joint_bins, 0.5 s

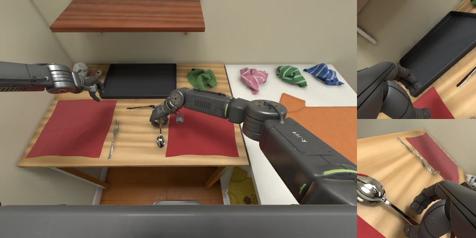R joints 61 9 -92 62 96 -44 -50, 496 87 878, 0 0 -100, -3 100 0, 25, tips 13 22 104, 20 59 105, 5 59 105, -8 34 55, -18 33 49. L joints -59 126 27 104 52 -28 76, 549 329 1022, 0 0 -100, -100 0 0, 32, tips 12 -17 104, 20 -62 106, 5 -62 105, -8 -34 56, -18 -33 50. Torso joints 846. Base. Head 0 57. Camera 124 2 1503, 54 0 -84, 0 -100 0

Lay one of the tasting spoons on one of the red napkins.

122 119 134 108 137 118 98 52 128 130 128 128 125 128 128 126 128 128 128 129 128 128 128 128 128 128 128 128 128 128 101 128 128 128 128 128 128 128 128 128 128 128 128 128 128 128 128 128 128 128 128 128
